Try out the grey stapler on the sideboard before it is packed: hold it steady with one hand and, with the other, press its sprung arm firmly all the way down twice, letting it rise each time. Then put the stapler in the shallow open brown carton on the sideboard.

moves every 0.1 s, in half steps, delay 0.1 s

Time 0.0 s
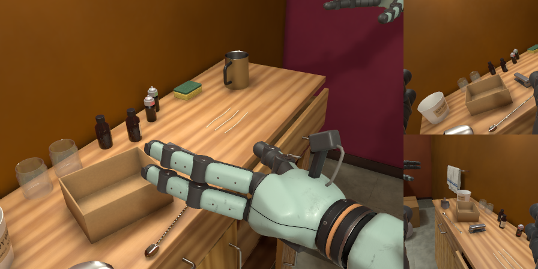C532 R596563496410507458457495590152t500408677i515590678m485590678e697489485 L503572354439507579576533556152t500592677i515409678m485409678e587491318

hold
R492506498502500496500t500504500i500497500m500497500 L495506504498502499500t500496500i500504500m500504500
R478514495503498490500t500507500i500493500m500493500 L490514510495506497500t500493500i500508500m500508500
R453528491506498480500t500510500i500490500m500490500 L480524525490512493500t500490500i500510500m500510500
R428540486508500473500t500510500i500490500m500490500 L472532539488518489500t500490500i500510500m500510500
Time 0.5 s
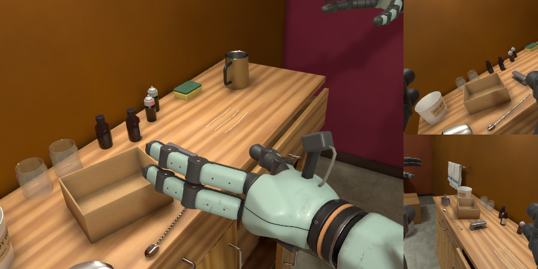C532 R591566495411514457456496590144t500416677i515583679m485583679e695489486 L501575357443511582580532551144t500585677i515418678m485418678e585492317

R414544483510502469500t500509500i500490500m500490500 L466536554486520488500t500491500i500510500m500510500
R406546481511504467500t500507499i500490499m500490499 L461536563484520487500t500493500i500510500m500510500
R401544481511508467500t500506499i500490499m500490499 L459534571483520486500t500494500i500510500m500510500
R399540480510510469500t500506500i500490500m500490500 L458530577483518486500t500494500i500511500m500511500
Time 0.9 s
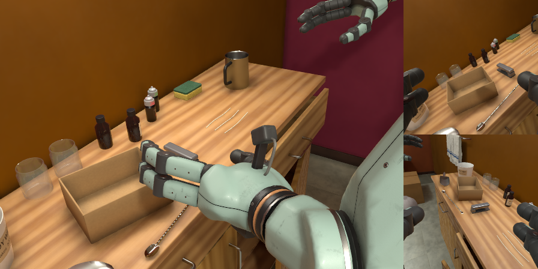C532 R571577492416537460457500590120t500426677i515569678m485569678e687490490 L493583371458525587589529534121t500574677i515430678m485430678e577496317

R399538477509514471500t500507500i500490500m500490500 L459528580483516486500t500493500i500511500m500511500
R399538477507516474500t500508500i500489500m500489500 L460524583483514486500t500493500i500511500m500511500
R400538476506520476500t500508500i500488500m500488500 L462520584484514487500t500492500i500511500m500511500
R399538473508524477500t500508500i500488500m500488500 L462518587486512488500t500492500i500511500m500511500
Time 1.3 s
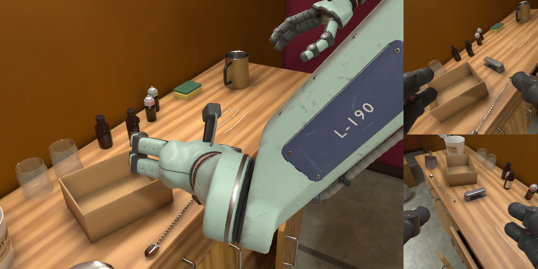C532 R550586487422554470466504594098t500435677i515556678m485556678e672492493 L485589388473539588595523520099t500566677i515444678m485444678e567499321

R404538471506526480500t500508500i500489500m500489500 L465518581486510488500t500491500i500511500m500511500
R411536470504526484500t500509500i500495500m500495500 L468516576487510491500t500491500i500512500m500512500
R421532473505524487500t500509500i500495500m500495500 L474512570488508493500t500491500i500512500m500512500
R437526478504520488500t500509500i500496500m500496500 L480510558489506494500t500491500i500512500m500512500
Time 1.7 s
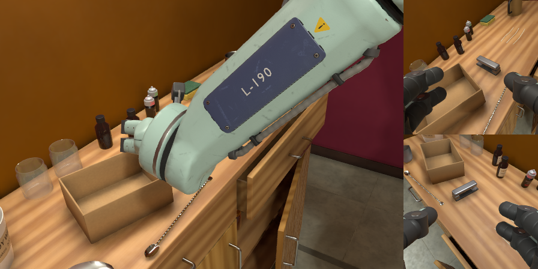C532 R533593482425564483482504598080t500444677i515547678m485547678e658494492 L479593403482548586598518511078t500556677i515456678m485456678e560503326

R454520480502518492500t500504500 L483508543492504493500t500491500i500511500m500511500
R459516483503518495500t500505500 L486506538493504496500t500490500i500511500m500511500
R458520484503518495500t500505500 L487506541493504496500t500489500i500512500m500512500
R447528476501522494500i500497500m500497500e434510446 L481510556491506495500t500489500i500512500m500512500
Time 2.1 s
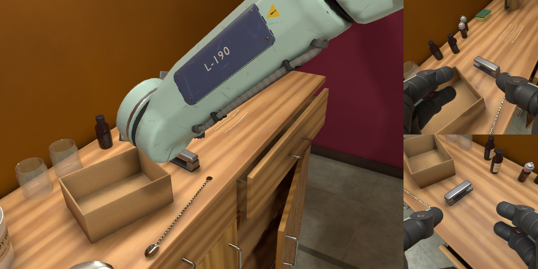C532 R522598479428569494495503600070t500452677i515544678m485544678e645495484 L476594413487554583599515506052t500544677i515470678m485470678e554505332

R435538465502530492500t500501500i500499500m500499500e415518425 L473516572488508493500t500489500i500506500m500506500
R427544458502536492500t500501500e410528418 L470520586484508491500t500489499i500506499m500506499
R431546459501538494500i500501500m500501500 L471524591482510491500t500489500i500504500m500504500
R439546461502540496500 L476526591481510492500t500489500
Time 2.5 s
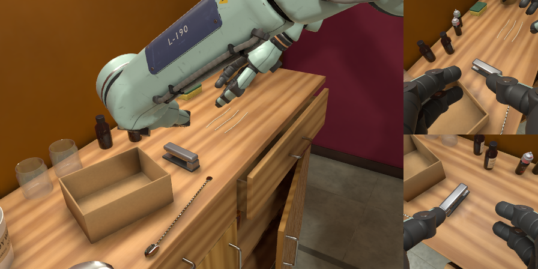C532 R507608471433573512520503598065t500455677i515543678m485543678e624501467 L470599431497564577600508497027t500529677i515480678m485480678e544513347

R443546458502540496500 L479528589482510495500t500498499i500502499m500502499
R449546455502538496500 L484534585481512497500t500491496i500509497m500509497
R454546455503538499500 L486542581480514496500t500497500i500501500m500501500
R459546458503536499500 L492548573479514498500t500498500i500501500m500501500
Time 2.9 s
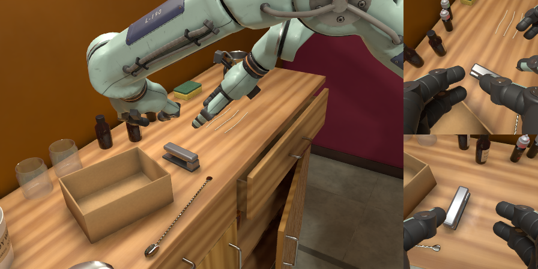C532 R496618462441575531547501588066t500455677i515543678m485543678e608513451 L467607449507574567599503487012t500520675i515486677m485486677e536523366

R463546460503534499500 L499552561478514499500t500491497i500506498m500506498
R472538467502528501500 L505548541481514501500t500500501i500498501m500498501
R483528473502522501500 L507538524487510502500t500499500i500499500m500499500
R491514486500512500500 L506522510493506501500t500504503i500495502m500495502
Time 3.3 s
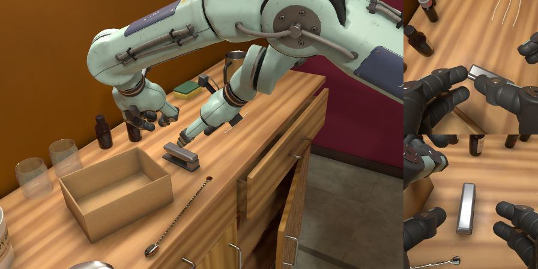C532 R490626456450574544565499576066t500455677i515543678m485543678e598525440 L468617459513582556597500477010t500518675i515485677m485485677e533533380

R497506494500504500500 Lt500502501i500497501m500497501
Lt500501501
R502500501
hold
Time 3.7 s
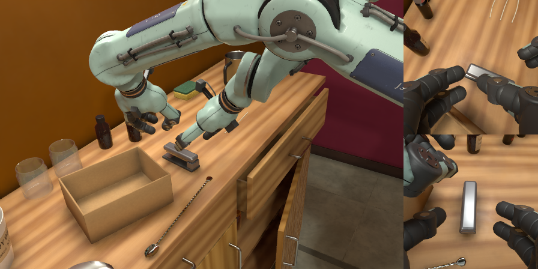C532 R490627455450574545566499575066t500455677i515543678m485543678e598526439 L468618459514583554597500476015t500520677i515483678m485483678e533534381

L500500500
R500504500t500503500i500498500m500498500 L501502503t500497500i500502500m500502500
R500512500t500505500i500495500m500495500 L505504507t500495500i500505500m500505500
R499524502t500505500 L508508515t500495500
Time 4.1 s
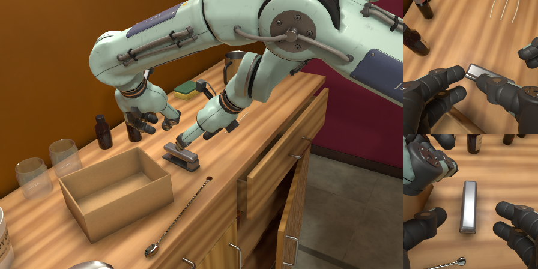C532 R490628455450574545566499575063t500456677i515542678m485542678e598526439 L468619459514583554597500476012t500518677i515483678m485483678e533534381

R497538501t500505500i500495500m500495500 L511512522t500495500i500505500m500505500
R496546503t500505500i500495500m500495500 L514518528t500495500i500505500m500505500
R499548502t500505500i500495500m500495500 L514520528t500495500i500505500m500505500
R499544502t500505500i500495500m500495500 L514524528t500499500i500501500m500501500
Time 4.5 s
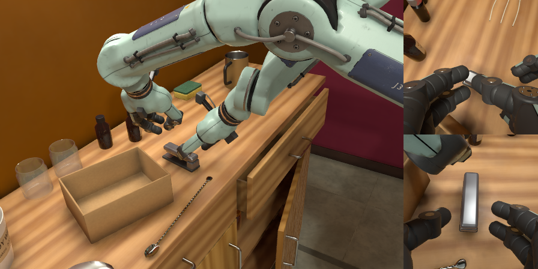C532 R490636455451575545566499575051t500462677i515536678m485536678e595531438 L471622464514583554597500476000t500512677i515489678m485489678e533535383

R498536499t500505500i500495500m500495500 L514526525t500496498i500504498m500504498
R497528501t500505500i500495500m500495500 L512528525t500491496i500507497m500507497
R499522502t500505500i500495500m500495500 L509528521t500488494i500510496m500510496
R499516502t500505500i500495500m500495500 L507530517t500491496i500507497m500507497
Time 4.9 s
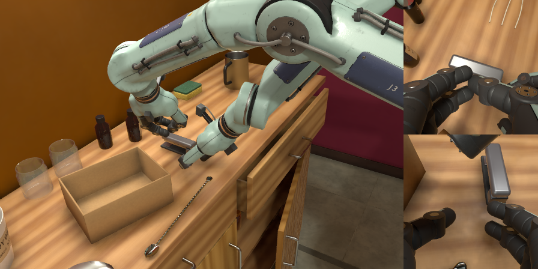C532 R489644456450575545566499575038t500469677i515530678m485530678e592536436 L473628470514583554597500476000t500506675i515494677m485494677e533538387

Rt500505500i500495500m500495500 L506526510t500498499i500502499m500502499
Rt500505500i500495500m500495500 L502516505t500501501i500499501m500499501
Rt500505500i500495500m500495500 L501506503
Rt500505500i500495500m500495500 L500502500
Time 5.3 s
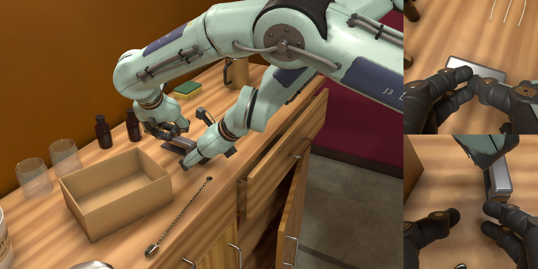C532 R489645456450574545566499575025t500476677i515524678m485524678e592537436 L474632472514583554597500476000t500507676i515493677m485493677e533540388

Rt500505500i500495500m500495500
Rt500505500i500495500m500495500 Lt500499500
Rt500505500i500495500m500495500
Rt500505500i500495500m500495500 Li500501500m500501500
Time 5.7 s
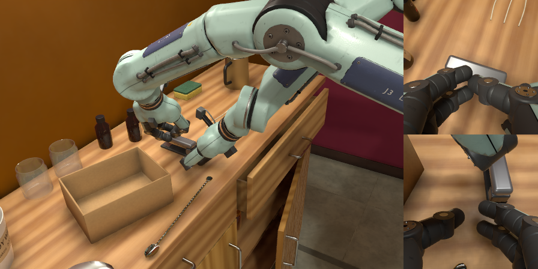C532 R489645456450574545566499575013t500482677i515518678m485518678e592537436 L474632472514583554597500476000t500507676i515493678m485493678e533540388

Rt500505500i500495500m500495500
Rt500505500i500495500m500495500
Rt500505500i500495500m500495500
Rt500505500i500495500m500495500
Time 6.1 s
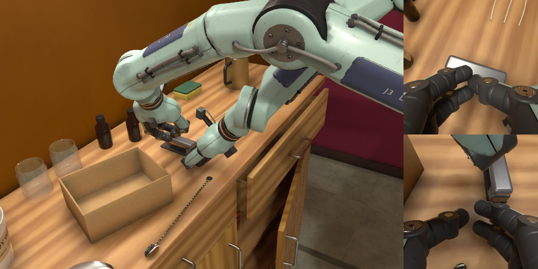C532 R489645456450574545566499575003t500487677i515513678m485513678e592537436 L474632472514583554597500476000t500507676i515493678m485493678e533540388

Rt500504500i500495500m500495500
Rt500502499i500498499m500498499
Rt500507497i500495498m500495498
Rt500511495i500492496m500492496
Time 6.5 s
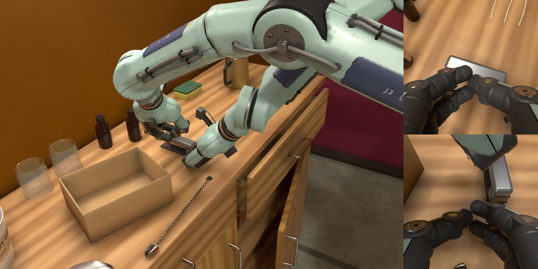C532 R489645456450574545566499575000t500493676i515508677m485508677e592537436 L474632472514583554597500476000t500507676i515493678m485493678e533540388

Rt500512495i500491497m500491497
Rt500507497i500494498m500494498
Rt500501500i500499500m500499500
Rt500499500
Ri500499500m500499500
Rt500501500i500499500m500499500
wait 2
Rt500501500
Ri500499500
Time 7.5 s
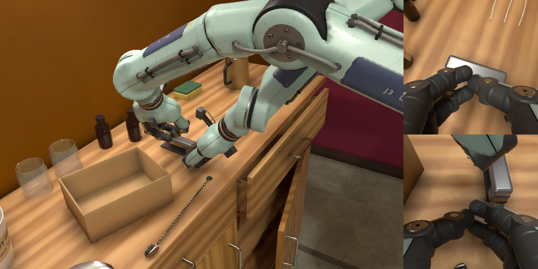C532 R489645456450574545566499575000t500493676i515507678m485507678e592537436 L474632472514583554597500476000t500507676i515493678m485493678e533540388

Rm500499500
Rt500500499
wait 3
R502484501500498500500t500501500 L499494506500498500500
R502466501t500494501i500506500m500506500 L499488511
R500452504499496502500t500480502i500518501m500518501 L501484512500496500500
R501450512500496500500t500472500i500529500m500529500 L499484511500496500500
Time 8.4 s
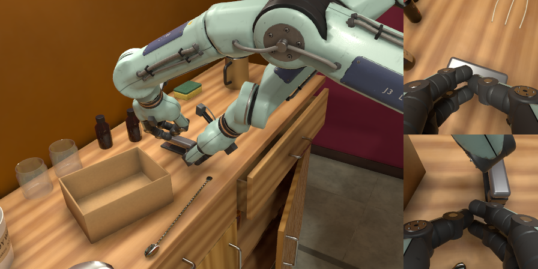C532 R489640456450574544565500576000t500489676i515509678m485509678e594533438 L474631473513583554597500477000t500507676i515493678m485493678e533540389

R498456524500494500500t500475500i500526500m500526500 L496486516500496500500
R496466537t500485499e513476527 L496488525500494500500
R496482550500496500500e506486531 L496492529500494500500
R495498552500494500500e501496532 L495492531500494500500
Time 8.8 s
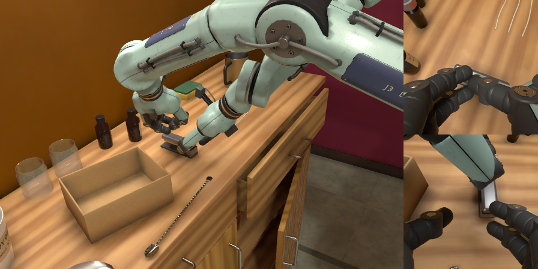C532 R489632462448574542563500578053t500461677i515537678m485537678e596528444 L473628477511583555598500481000t500507676i515493678m485493678e534540392

R496520546500494500500 L494494528499494502500
R496536537500496500500 L495496527500494500500
R498546521 L497502523502494501500
R499548511500498500500 L496510516
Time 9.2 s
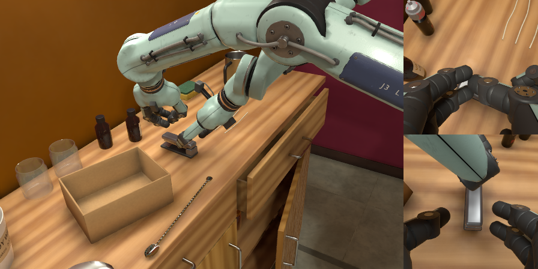C532 R488637471447574540560500580055t500460676i515538678m485538678e595531447 L472627483509583555599499485000t500507676i515493678m485493678e535543396

R501542503 L497510514500496500500
R502530501 L498510512500496500500
R500516500 L500508509
L499502502
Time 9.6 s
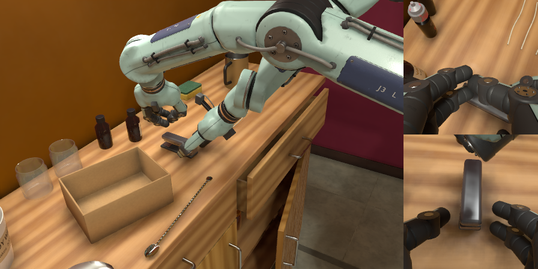C532 R488645471446574540559500581055t500460676i515538678m485538678e592535446 L471629486507583555599500488000t500507676i515493678m485493678e535545398

hold
hold
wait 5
Rt500501500i500498500m500498500 L500506500
R501498503t500505500i500495500m500495500 L500512500
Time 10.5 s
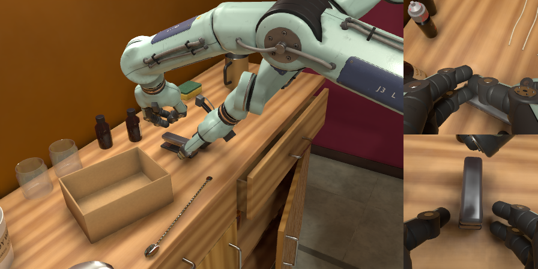C532 R488645471446574540559500581055t500460676i515538678m485538678e592535446 L471629486507583556599500488000t500507676i515493678m485493678e535545398

Rt500508500i500491500m500492500 L501514503
R499500502t500510500i500489500m500490500 L501512503
Rt500511500i500489500m500489500 L502508501
Rt500511500i500489500m500488500 L500504500
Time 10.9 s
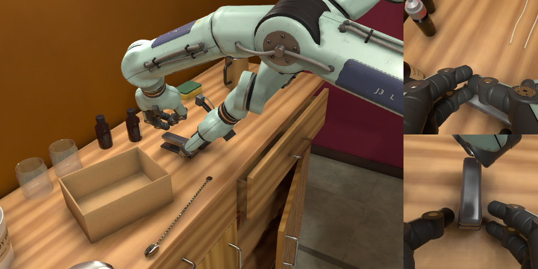C532 R488645472446574540559500580037t500469677i515529678m485529678e592535447 L471632487507583556599500488000t500507676i515493678m485493678e535547398

Rt500501500i500498500m500499500
Rt500504498i500497498m500497498
Rt500509496i500494497m500494497
Rt500512496i500492497m500491497
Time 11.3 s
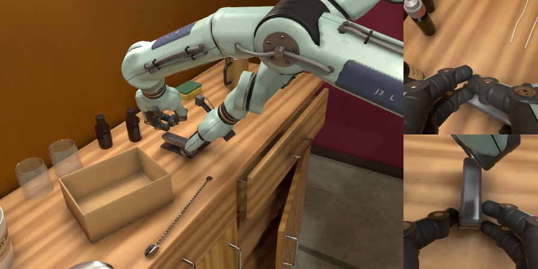C532 R488645472446574540559500581027t500474676i515523678m485524678e592535446 L471632487507583556599500488000t500507676i515493678m485493678e535547398

hold
Rt500511497i500491498
Rm500492498 L500508500
L500518500
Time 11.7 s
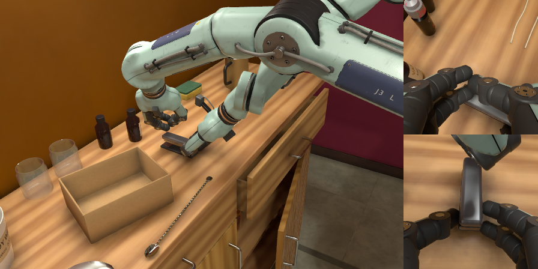C532 R488645472446574540559500581025t500476676i515523678m485524677e592535446 L471632487507583556599500488000t500507676i515493678m485493678e535547398

Rm500491498 L497530501
L493536501
L493544501
L493550501t500498499i500501499m500499501
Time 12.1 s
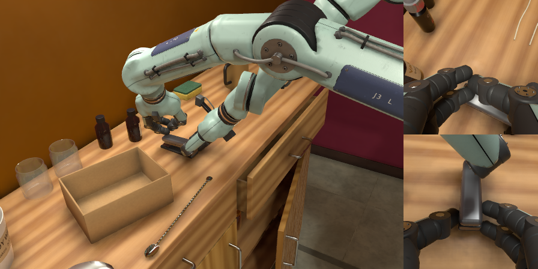C532 R488645472446574540559500581025t500475676i515523678m485523678e592535447 L470636487507583556599500488000t500508676i515493678m485496676e534550399

L495552497
L496558495t500497499
L498558495t500497499i500501500m500494505
Lt500497499m500492506
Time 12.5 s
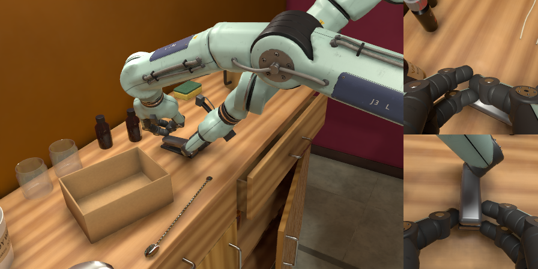C532 R488645472446574540559500581025t500475676i515522678m485523678e592535447 L469638488506582557599501488000t500509676i515494677m485501671e533554400

L504554493496500498500t500497499
Lt500498499
Lm500491507
R499500502 L507540492
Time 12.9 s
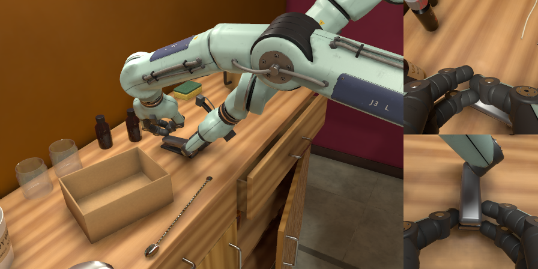C532 R488645472446574540559500581025t500475676i515522678m485523678e592535447 L468638488506582556599501488000t500510676i515495677m485502670e533554400

L512522491t500498499
R499500502500502500500 L514500491
L515478492t500499499m500493505
L512472495
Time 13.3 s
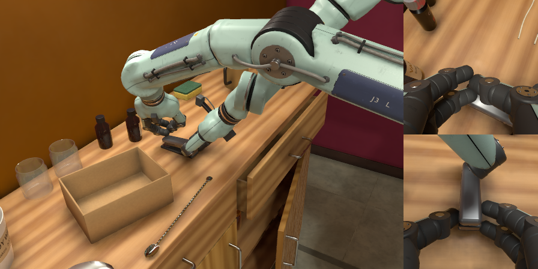C532 R488645472447574540560499580025t500475676i515522678m485523678e592535446 L470636487506583556599501488000t500509676i515495677m485497674e534549399

L507478499
R498500499 L502486501t500498500i500501500m500500501
L500498500t500493497i500505498m500505499
L500510500t500489495i500508496m500508497
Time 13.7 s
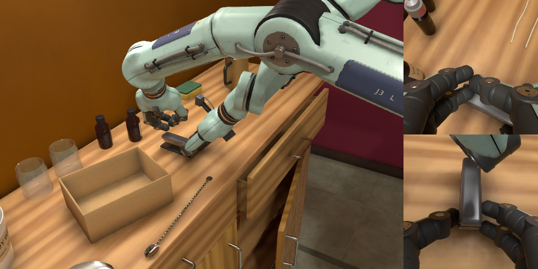C532 R488645472447574541560499580025t500475676i515522678m485523678e592535446 L471632486507583555599500488000t500509676i515494677m485493677e535546398

L500518500t500491496i500507497
L497528501t500498499i500501499m500501499
L493536501t500501501i500499501m500499501
R500500500 L491542500
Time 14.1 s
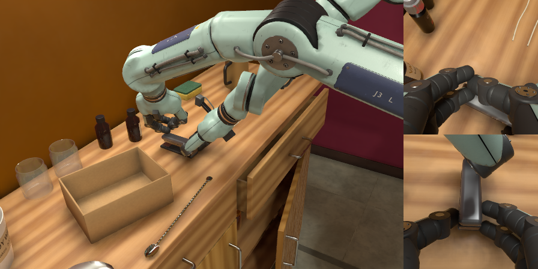C532 R488645472447574541560499580025t500475676i515522678m485523678e592535446 L471635487507583556599500488000t500507675i515495677m485496676e534549398

L491548500m500497502
L494550499t500499499
L496556495t500499499i500501499m500493505
L498556495
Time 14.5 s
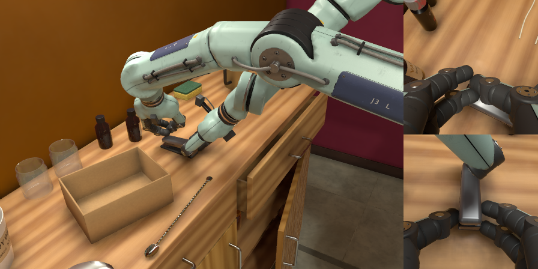C532 R488645472447574540560499580025t500475676i515522678m485523678e592535446 L469638488506582556599501488000t500510676i515494678m485502670e533554400

Lm500490507
R499500502 Lt500498499m500489508
hold
L502550492
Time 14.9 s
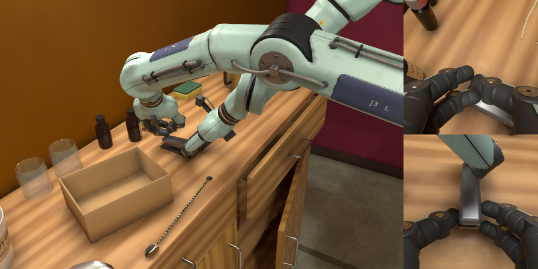C532 R488645472446574540560499580025t500475677i515522678m485523678e592535446 L469638488506582556599501488000t500511676i515495677m485503669e533555400

L507538492
L511520492
L514498491
L514478494m500491506
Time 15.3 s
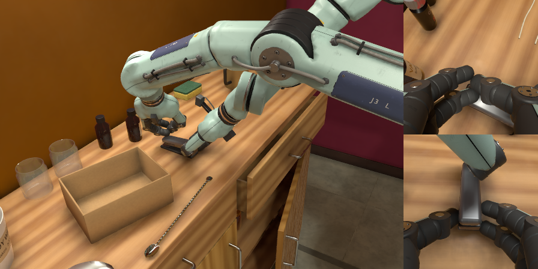C532 R488645472447574540560499580025t500475676i515522678m485523678e592535446 L470637487506583556599500488000t500510676i515495677m485498673e534551399

L512468495
L505470498t500499500
L500476500t500496498i500502499m500501500
R501500498 L502490501t500492496i500506498m500506498
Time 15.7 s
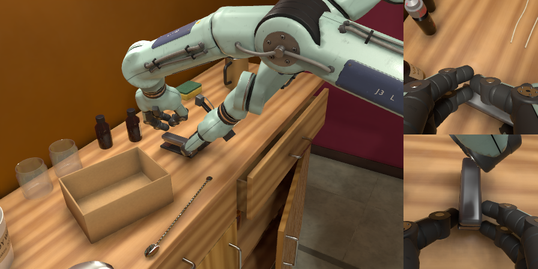C532 R488645472447574540560499580025t500475676i515522678m485523678e592535446 L471631486507583555599500488000t500510676i515495677m485492677e535546398

Rt500512495m500493497 Lt500490495i500507497m500508497
Lt500495498i500504499m500504499
Rt500510496i500493498m500494498 Lt500500501i500499500m500500501
R500502500t500504499i500497499m500497499 L500500500500498500500t500506502i500495501m500494502
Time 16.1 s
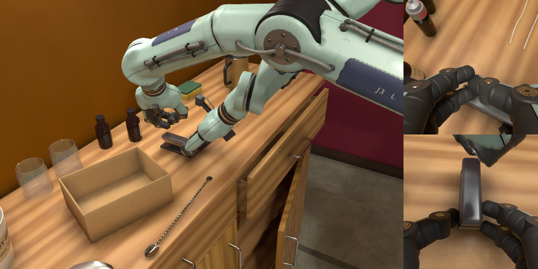C532 R488645472447574541560499580025t500475676i515523678m485523678e592535446 L471631486507583555599500488000t500508675i515496677m485495677e535546398

Rt500499500i500499500m500499500 L501500498500496500500t500518502i500483502m500482502
Ri500501500m500501500 L501498498500496500500t500525501i500479501m500474501
Rt500499500 L501498498500496500500t500524500i500476500m500477500
Ri500501500m500501500 L501498498500496500500t500514500
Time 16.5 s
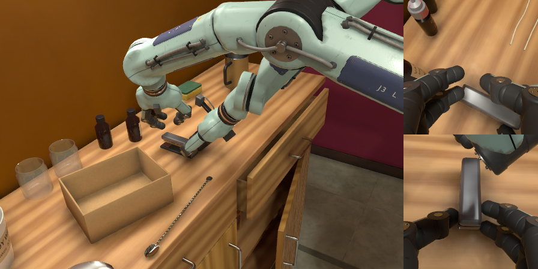C532 R488645472447574540560499580028t500473676i515523678m485524678e592535446 L471630486505583556600500490028t500528677i515479678m485475678e535544398

Rt500498500i500502500m500502500 L503500499500496500500t500505500
Rt500494500i500507500m500507500 L503498499500496500500
R500498500t500490500i500510500m500511500 L502498501500496500500
R507484495t500489500i500512500m500511500 L504494497500486500500t500499500
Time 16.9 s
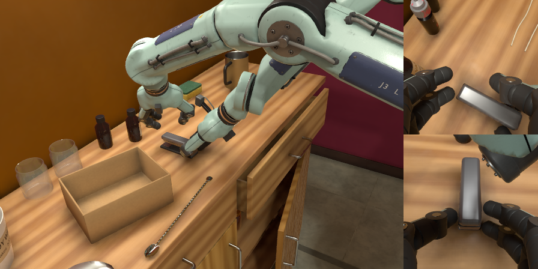C532 R488645472447574540560500580040t500467676i515529678m485530678e592535446 L472630486504583556600500494048t500537677i515466678m485466678e536542397

R517464489i500509500m500508500 L509492491500474500500
R537440486 L514488487500468500500
R555424486 L514490487498466499500
R573432503 L513492489498464499500
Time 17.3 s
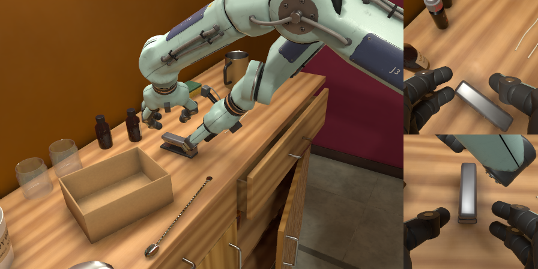C532 R493636469446574540560500580055t500460676i515538678m485538678e596528445 L473628484494583556599500512048t500536677i515466678m485466678e540534396

R589452525 L514496487497464501500
R598468541e560430498 L514500487499466502500
R599476544 L513506489500466500500
R598480546 L510510490498466499500
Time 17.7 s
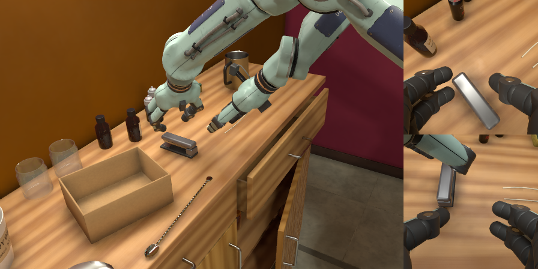C532 R512625475446574540560500580056t500460676i515538678m485538678e609511445 L476628481480583552593500537048t500536677i515466678m485466678e547524397

R597482548 L511514492498466499500
R584484543 L509516496497464501500
R563488531 L506518497497464501500
R534496516 L504518500499466502500
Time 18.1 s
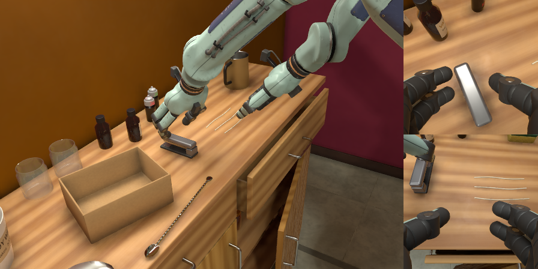C532 R532621484446574540560500580056t500460676i515538678m485538678e623499451 L477631479466584543578500563048t500536677i515466678m485466678e558520407

R512500507 L503520499500466500500
L502526501500468500500
L502536501497474501500
L502542501497484501500
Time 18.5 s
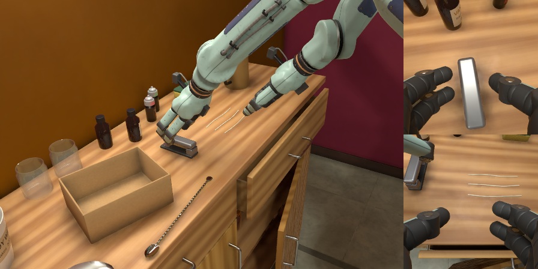C532 R533621485446574540560500580056t500460676i515538678m485538678e624498452 L478636479458584535563499577048t500536677i515466678m485466678e565522416

L500540500
L501526498
L501510498
hold
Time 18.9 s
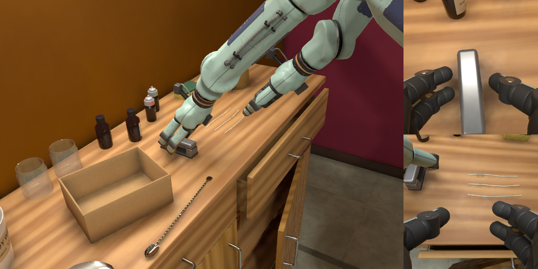C532 R533621485447574540560499580056t500460676i515538678m485538678e624498452 L478643479456584532560500580048t500536677i515466678m485466678e566527421

hold
Lt500498499m500501500
Lt500495499i500504500m500504500
Lt500492500i500507500m500508500
Lt500490500i500510500m500510500
Lt500489500i500511500m500511500
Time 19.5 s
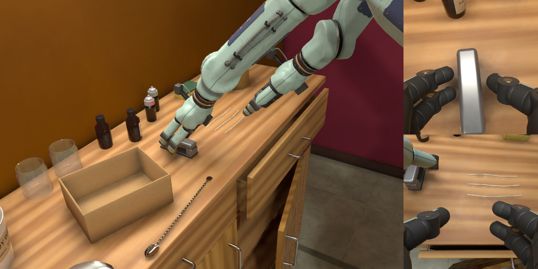C532 R533621485447574540560499580056t500460676i515538678m485538678e624498452 L478643479456584532560500580037t500530676i515471678m485471678e566527421

Lt500499500i500501500m500501500
Lt500497499i500502499m500502499
Lt500491496i500507497m500505497
Lt500486494i500511496m500510496
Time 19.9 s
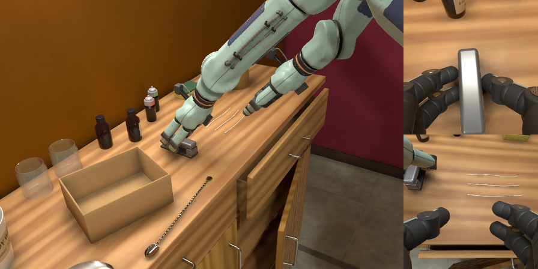C532 R533621485447574540560499580056t500460676i515538678m485538678e624498452 L478643479456584532560500580027t500525676i515475678m485477677e566527421

L498488499
L497472496t500487496i500513497m500510498
L496448491
L491428484
